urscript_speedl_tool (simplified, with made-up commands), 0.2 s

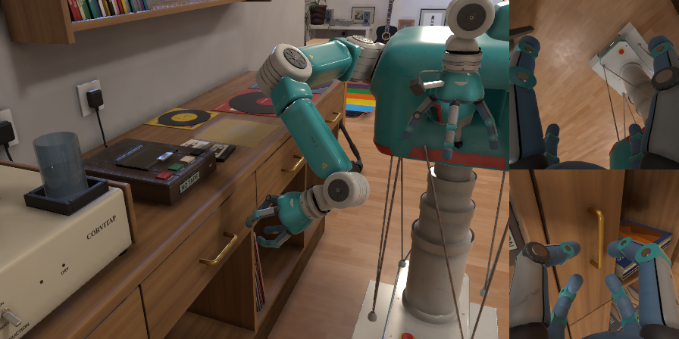R -4 501 804, -76 56 33, 7 58 -81, 42, tips 0 -28 123, 27 0 123, 0 27 123, -27 0 123. L 343 295 755, 0 100 0, -92 0 40, 126, tips 0 73 123, 73 0 123, 0 -73 123, -73 0 123. Camera 623, -1 42 91, 100 3 0

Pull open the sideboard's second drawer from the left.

right: speedl(in_tool([-0.007, 0.078, 0.139, 0.20, -0.19, 0.00]), a=5)
right: rq_move(170)
right: set_thumb([0.000, 0.000, 0.000])
right: set_index([0.000, 0.000, 0.000])
right: set_middle([0.000, 0.000, 0.000])
right: set_ring([0.000, 0.000, 0.000])
left: speedl(in_tool([0.000, 0.000, 0.000, 0.00, 0.00, 0.00]), a=5)
left: rq_move(0)
left: set_thumb([0.000, 0.000, 0.000])
left: set_index([0.000, 0.000, 0.000])
left: set_middle([0.000, 0.000, 0.000])
left: set_ring([0.000, 0.000, 0.000])
